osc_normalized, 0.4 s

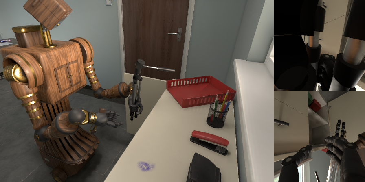R 559 -90 326, 48 73 -48, -84 55 0, 39, tips 0 -29 145, 23 27 146, 0 27 147, -23 27 147. L 599 57 292, 48 -83 -28, 85 52 -8, 0, tips 0 11 142, 23 16 78, 0 15 78, -23 14 79. Camera 975 -704 911, -38 79 -48, 90 43 -1

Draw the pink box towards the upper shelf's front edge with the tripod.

[-0.003, -0.002, -0.156, 0.000, 0.000, 0.000, 0.39, 0.000, 0.000, 0.000, 0.000, 0.000, 0.000, 0.000, 0.000, 0.000, 0.000, 0.000, 0.000, 0.000, 0.003, -0.154, 0.000, 0.000, 0.000, 1.00, 0.000, 0.000, 0.000, 0.000, 0.000, 0.000, 0.000, 0.000, 0.000, 0.000, 0.000, 0.000]
